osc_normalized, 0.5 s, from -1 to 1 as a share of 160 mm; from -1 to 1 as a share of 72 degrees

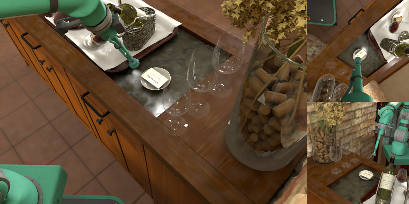R 432 -341 131, 28 -26 -93, 94 27 21, 40. Camera -121 -445 680, 59 6 -80, 3 -100 -5

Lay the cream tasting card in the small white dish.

[-0.007, 0.001, 0.009, 0.000, 0.000, 0.000, -1.00]
